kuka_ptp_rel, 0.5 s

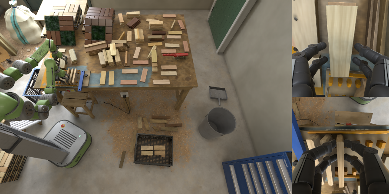R joints -35 18 26 67 119 144 37, 498 67 821, 4 -6 -100, -49 87 -7, 9, tips 18 -13 146, 18 13 146, -18 13 146, -18 -13 146. L joints 6 37 28 25 144 110 -96, 655 263 798, 0 0 -100, 59 -81 0, 59, tips 18 37 146, 18 -38 146, -18 -38 146, -18 38 146. Torso joints 669. Base. Camera 127 -971 2091, 40 20 -89, 47 -88 2

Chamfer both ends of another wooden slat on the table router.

R: PTP_REL {A1 0.08, A2 0.26, A3 -0.75, A4 -0.01, A5 0.81, A6 -1.02, A7 0.74}
R: GRIP(0.0)
L: PTP_REL {A1 0.33, A2 -1.80, A3 3.45, A4 0.62, A5 -1.67, A6 3.36, A7 -0.32}
L: GRIP(29.1)
L: SET_thumb({thumb_x 0.0, thumb_y -25.9, thumb_z -7.7})
L: SET_index({index_x 0.0, index_y 36.5, index_z -12.8})
L: SET_middle({middle_x 0.0, middle_y 36.3, middle_z -12.8})
L: SET_ring({ring_x 0.0, ring_y -36.4, ring_z -13.3})
